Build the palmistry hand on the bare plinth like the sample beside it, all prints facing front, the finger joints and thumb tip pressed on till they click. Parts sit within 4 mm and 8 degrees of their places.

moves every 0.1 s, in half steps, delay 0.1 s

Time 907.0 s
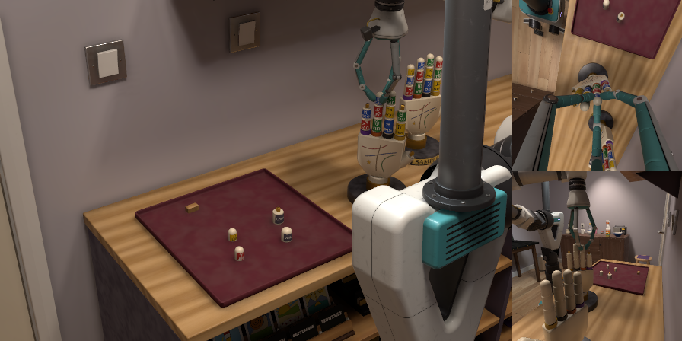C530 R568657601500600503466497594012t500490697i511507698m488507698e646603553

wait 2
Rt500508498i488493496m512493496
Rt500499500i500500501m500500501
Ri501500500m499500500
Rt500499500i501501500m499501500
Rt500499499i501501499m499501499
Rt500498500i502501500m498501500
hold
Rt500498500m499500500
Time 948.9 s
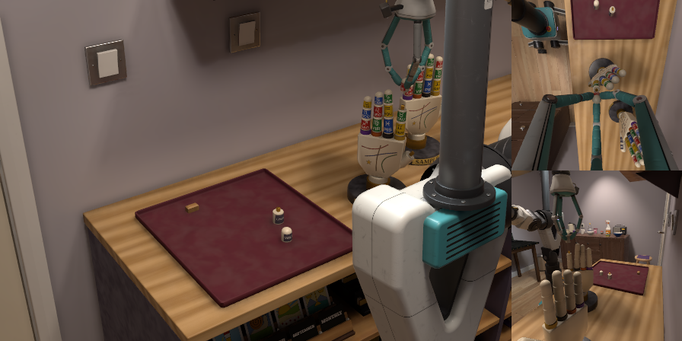C530 R580645596499600501494499600012t500488698i511506698m490506698e653604549

hold
hold
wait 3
R487508482e504498496
R473522464
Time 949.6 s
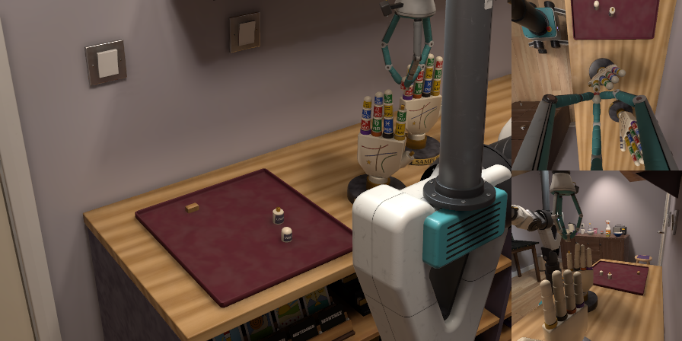C530 R580645596499600500494499600012t500488698i511506698m490506698e653604549

R455538440501500502500
R440550423
R429560410
R424566406
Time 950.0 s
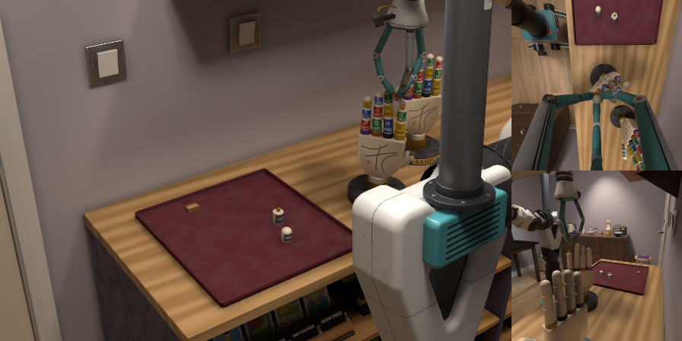C530 R574650589499600501494499600012t500488698i511506698m490506698e653604549

R422574409499500503500e483498511
R421582416
R422592429500500504500
R422600441
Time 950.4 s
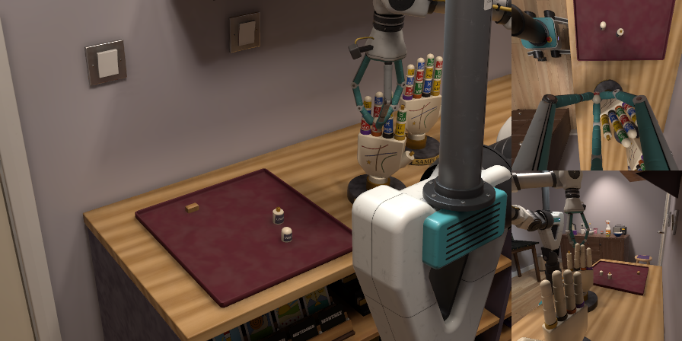C530 R562662576498600501494499600012t500488698i511506698m490506698e650603551

R424608455
R425612466t500516495i476486489e447508533
R428616476e439510535
R429618482500500504500e435516535
